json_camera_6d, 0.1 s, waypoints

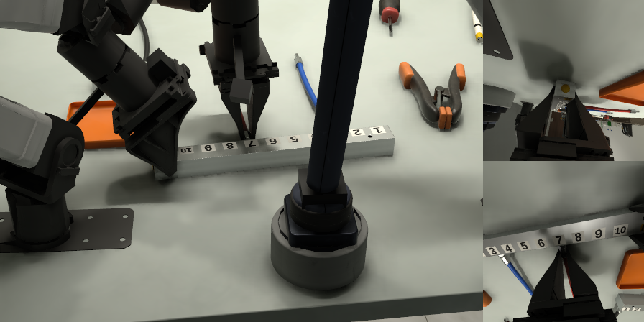R 7 -36 1017, 5 81 59, -98 14 -12, 10. L -92 -1 978, 62 57 54, -17 -57 81, 30. Camera 578, -1 -82 -58
{"right": {"position": [0.007, -0.036, 1.017], "rotation": [0.180, 0.574, -0.799, -0.983, 0.143, -0.118], "gripper": 0.010}, "left": {"position": [-0.092, -0.001, 0.978], "rotation": [-0.766, 0.591, 0.253, -0.171, -0.567, 0.806], "gripper": 0.030}}

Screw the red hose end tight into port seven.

{"right": {"position": [0.006, -0.034, 1.016], "rotation": [0.186, 0.572, -0.799, -0.971, 0.230, -0.061], "gripper": 0.020}, "left": {"position": [-0.092, -0.001, 0.978], "rotation": [-0.770, 0.586, 0.253, -0.174, -0.574, 0.801], "gripper": 0.021}}
